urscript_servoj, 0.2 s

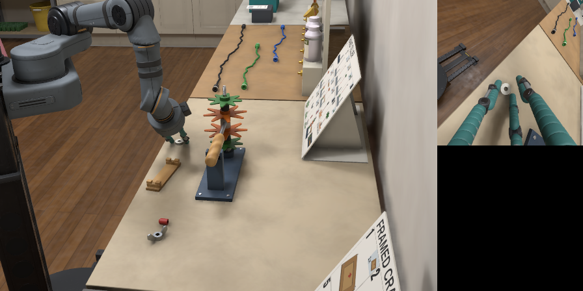R joints -45 106 70 106 42 54 -99, 438 -3 25, 36 60 -72, 37 61 70, 41. Torso joints 823. Base. Camera 42 -1511 792, 29 84 -46, 94 -35 -4
servoj([-0.7821, 1.8454, 1.2164, 1.8579, 0.7415, 0.9387, -1.7342])
rq_move(173)
set_torso([0.823])
set_base([0.000, 0.000, 0.0000])

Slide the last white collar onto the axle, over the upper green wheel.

servoj([-0.7862, 1.8458, 1.2171, 1.8593, 0.7463, 0.9260, -1.7274])
rq_move(196)
set_base([0.000, 0.000, -0.0005])
